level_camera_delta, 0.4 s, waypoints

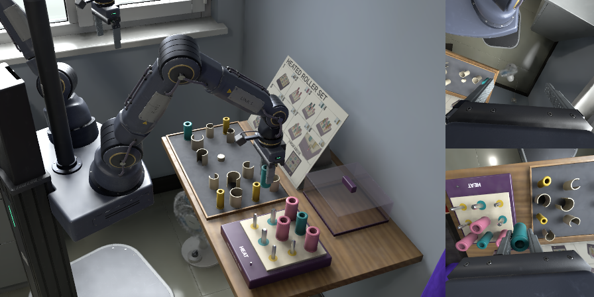R 146 986 1180, 0 100 1, -35 -1 94, 30. L -369 791 1654, 0 100 0, -62 0 78, 110. Base. Camera 1161, 1 60 80, 100 -2 0

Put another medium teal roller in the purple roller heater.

R523515442499500500490 B500500500
